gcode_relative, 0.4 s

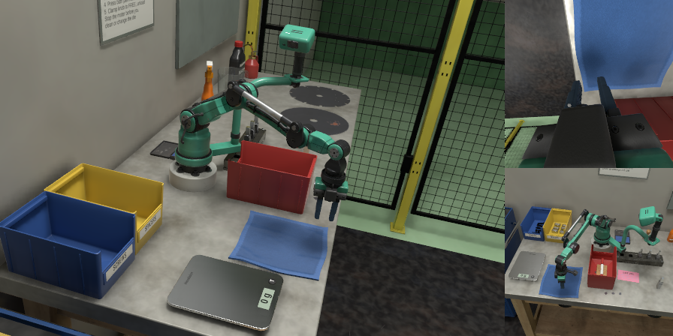R 423 166 979, -2 0 -100, -60 -80 1, 24. Camera 1120 -511 1595, -74 48 -47, 50 86 10

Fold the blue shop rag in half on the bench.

G91 G1 X23.0 Y-3.4 Z-20.6 A-0.1 B-0.5 C-6.1 S24.5
